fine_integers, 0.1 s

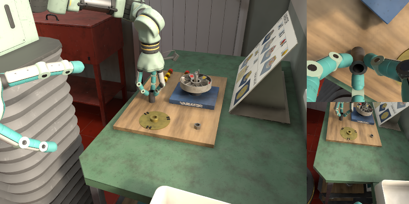R 422 -199 1115, 19 88 -45, 94 -29 -18, 142, tips 0 -82 147, 71 41 147, -71 41 147. L 422 269 880, 0 0 -100, 94 -33 0, 19, tips 0 17 147, 14 -8 147, -16 -9 147. Base. Camera 719 -473 1323, -31 79 -52, 94 35 -3
42160,-19878,111525,-18234,-11987,-9582,14210,0,-8182,14668,7069,4080,14674,-7070,4080,14674,42248,26895,87986,25650,18123,18,1884,0,1748,14658,1420,-819,14691,-1593,-916,14662,0,0,0

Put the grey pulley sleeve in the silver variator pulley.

42157,-19861,111533,-18233,-11983,-9579,14210,0,-8180,14669,7068,4079,14675,-7068,4079,14675,42256,26889,88265,25647,18124,24,307,0,522,14088,-183,120,13819,-220,-149,13918,6,-10,-2
